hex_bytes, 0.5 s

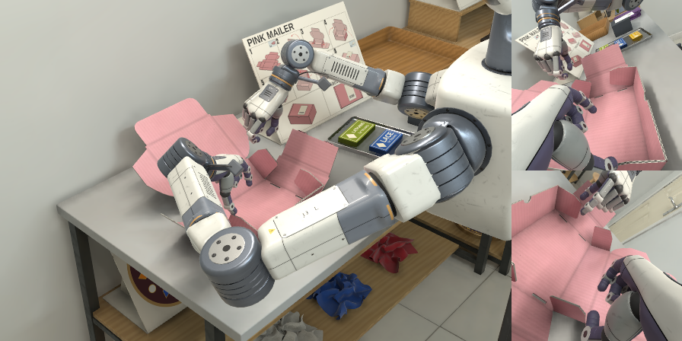R 12 850 1456, -15 99 7, -64 -4 -76, 17, tips 17 24 107, 17 69 107, 6 43 74, -10 40 66, -21 39 59. L -36 859 1233, 28 95 13, -38 24 -89, 47, tips 15 -5 124, 15 -91 125, 7 -44 74, -10 -40 64, -22 -39 58. Base. Camera 967, 0 54 84, 100 0 0

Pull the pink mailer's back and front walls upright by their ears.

800800800800800800D3C80080080080080080080080080080080080080080080070E67690655C5E48787E67FF818802800800800800800800800801812800800800800800800
